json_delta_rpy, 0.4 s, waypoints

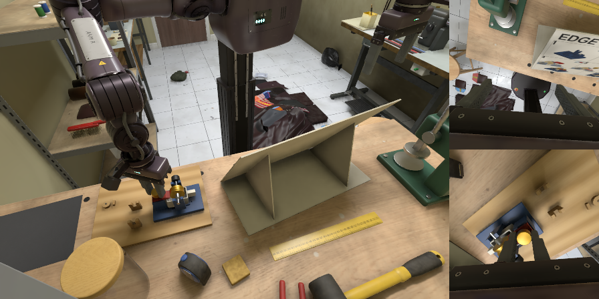R 395 -514 973, 0 0 -100, -69 -73 0, 25. L 463 129 1185, 0 0 -100, 0 -100 0, 110. Base. Camera 799 -479 1466, -65 28 -71, 44 89 -6

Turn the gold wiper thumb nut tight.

{"right": {"position": {"x": -0.1, "y": -0.2, "z": 0.1}, "rotation": {"roll": 0.1, "pitch": 0.1, "yaw": 0.0}, "grip": 0.31}, "left": {"position": {"x": 0.4, "y": 0.0, "z": 0.4}, "rotation": {"roll": -0.1, "pitch": -0.1, "yaw": 0.0}}, "base": {"forward": -0.1, "left": 0.5, "turn_left": 0.1}}
